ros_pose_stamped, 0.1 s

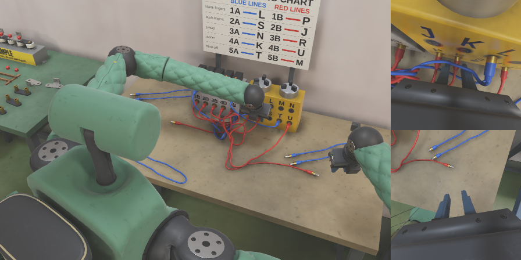R 678 -328 179, 32 27 -91, 64 -76 0, 27. L 881 85 58, 49 12 -86, 25 -97 0, 26. Base. Camera -256 -527 1076, 58 49 -65, 62 -78 -3
right_pose: {position: {x: 0.6780, y: -0.3280, z: 0.1794}, orientation: {x: -0.917, y: -0.335, z: -0.204, w: 0.075}}
right_gripper: {position: 0.0272}
left_pose: {position: {x: 0.8808, y: 0.0849, z: 0.0581}, orientation: {x: -0.957, y: -0.121, z: -0.262, w: 0.031}}
left_gripper: {position: 0.0258}
base: {forward: 0.0000, left: 0.0000, turn_left: 0.000}

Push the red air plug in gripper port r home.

right_pose: {position: {x: 0.6779, y: -0.3278, z: 0.1794}, orientation: {x: -0.917, y: -0.335, z: -0.204, w: 0.075}}
left_pose: {position: {x: 0.8817, y: 0.0841, z: 0.0598}, orientation: {x: -0.957, y: -0.121, z: -0.261, w: 0.031}}
left_gripper: {position: 0.0271}
